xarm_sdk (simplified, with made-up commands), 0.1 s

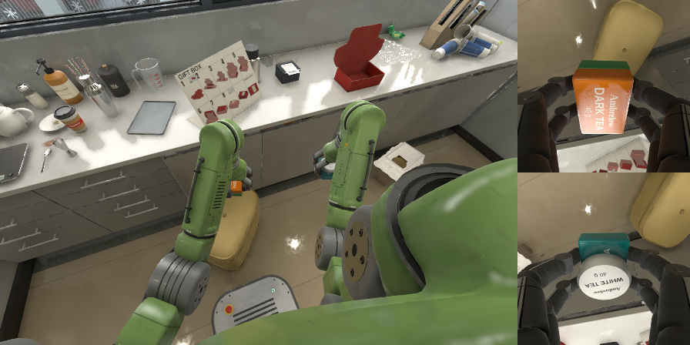R 396 -394 172, 15 -5 -99, 31 95 0, 45, tips 18 -30 146, 18 31 146, -18 31 146, -18 -30 145. L 445 -69 176, 15 -5 -99, 36 93 1, 45, tips 18 30 146, 18 -31 146, -18 -31 146, -18 30 146. Base. Head -20 56. Camera 99 -29 746, 52 -19 -83, -34 -94 0
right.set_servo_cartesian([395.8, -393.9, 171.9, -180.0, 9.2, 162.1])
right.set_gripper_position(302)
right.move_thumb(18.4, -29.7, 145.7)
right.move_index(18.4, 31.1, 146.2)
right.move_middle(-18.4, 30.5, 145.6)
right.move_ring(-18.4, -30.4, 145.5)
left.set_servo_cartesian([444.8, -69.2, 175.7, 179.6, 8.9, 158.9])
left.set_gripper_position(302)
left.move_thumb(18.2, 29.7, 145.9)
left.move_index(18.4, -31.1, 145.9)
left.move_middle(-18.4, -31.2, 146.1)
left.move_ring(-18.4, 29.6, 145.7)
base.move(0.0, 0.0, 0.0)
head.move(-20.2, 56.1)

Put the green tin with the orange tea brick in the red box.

right.set_servo_cartesian([395.7, -392.4, 173.0, -179.9, 9.3, 162.1])
right.set_gripper_position(204)
right.move_thumb(18.4, 4.3, 131.6)
right.move_index(18.4, -19.1, 119.1)
right.move_middle(-18.4, -17.4, 119.8)
right.move_ring(-18.4, 16.7, 122.4)
left.set_servo_cartesian([444.7, -67.6, 176.2, 179.7, 8.9, 159.0])
left.set_gripper_position(204)
left.move_thumb(18.2, -3.4, 131.8)
left.move_index(18.4, 17.7, 120.9)
left.move_middle(-18.4, 18.7, 119.2)
left.move_ring(-18.4, -17.4, 121.7)
base.move(-0.1, -49.5, 0.1)
